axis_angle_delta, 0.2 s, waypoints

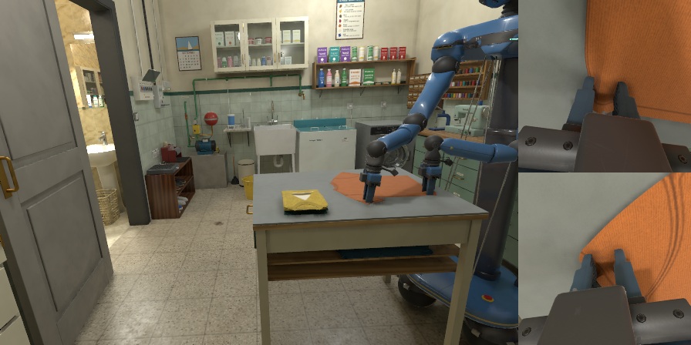R 661 -112 836, 10 -5 -99, -47 -88 0, 25. L 362 -44 834, 0 0 -100, -47 -88 0, 27. Base. Camera 1558 733 1298, -39 -88 -27, -91 42 -5

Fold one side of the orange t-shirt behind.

right position: -0.2 -0.4 -0.2; rotation: -0.67 0.74 0.06 0.1; gripper: 1.5
left position: -0.2 -0.4 -0.1; gripper: 1.7
base: 0.0 0.0 0.0
